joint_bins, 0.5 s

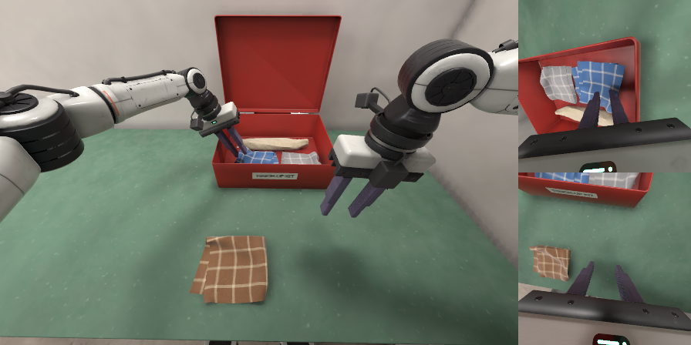R joints 113 51 -100 124 108 -84 -108, 362 -169 953, 0 9 -100, -2 -100 -9, 51. L joints 93 15 -103 45 120 -67 25, 646 68 875, 9 -40 -91, 1 92 -40, 22. Torso joints 308. Base. Head 0 46. Camera 151 0 1279, 70 0 -72, 0 -100 0

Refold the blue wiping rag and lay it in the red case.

127 128 128 128 127 128 128 101 149 118 117 127 130 110 143 57 129 128 128 128 128 128
